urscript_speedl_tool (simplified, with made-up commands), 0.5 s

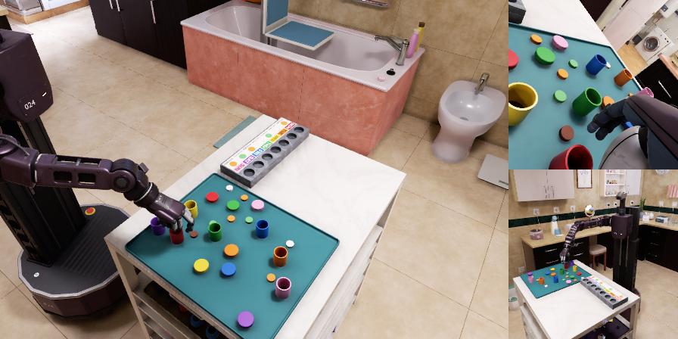R -194 759 619, 0 100 0, 99 0 -14, 53, tips 13 7 104, 20 72 105, 5 72 105, -8 34 56, -18 33 50. Base. Camera 823, 1 67 74, 100 -1 0

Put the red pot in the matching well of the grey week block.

speedl(in_tool([-0.002, 0.000, 0.036, 0.00, 0.00, 0.00]), a=5)
rq_move(138)
set_thumb([0.000, 0.010, 0.000])
set_index([0.000, -0.017, 0.000])
set_middle([0.000, -0.016, 0.000])
set_ring([0.000, 0.000, 0.000])
set_little([0.000, 0.000, 0.000])
set_base([0.000, 0.000, 0.000])
